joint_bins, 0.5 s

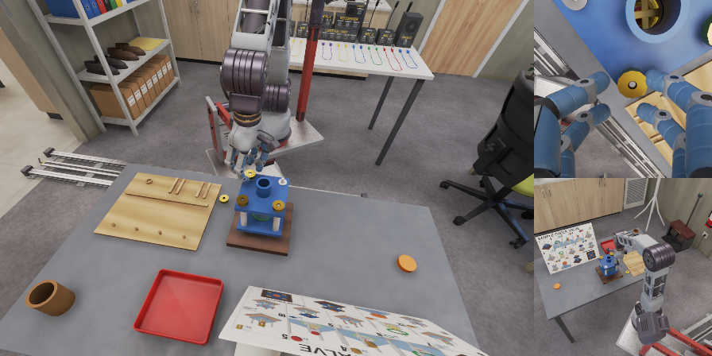R joints 35 3 119 0 57 31, 642 -234 973, 0 0 -100, 40 -92 0, 31, tips 18 -20 146, 18 28 148, -18 22 147, -18 -21 147. Torso joints 291. Base. Camera 1062 -397 1422, -60 31 -73, 43 90 4

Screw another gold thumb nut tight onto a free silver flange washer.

135 137 117 128 129 121 45 128 128 128 128 125 128 128 128 128 128 128 128 128 128 128 128
